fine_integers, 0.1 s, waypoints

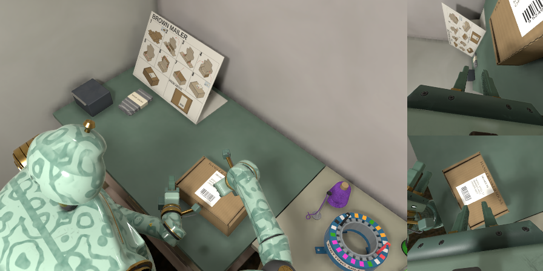R 465 -45 218, 12 42 -90, 99 -12 7, 30. L 352 109 158, 59 78 -22, -22 -11 -97, 30. Base. Camera 10 -452 1258, 41 46 -79, 75 -66 0
46455,-4504,21773,-21118,-19129,-5518,2999,35173,10919,15829,-16841,6649,-3889,3007,0,0,0

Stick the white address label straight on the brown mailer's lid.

46865,-5333,23398,-21084,-19164,-5385,2999,35143,10917,15831,-16847,6648,-3891,3007,-4,1,2
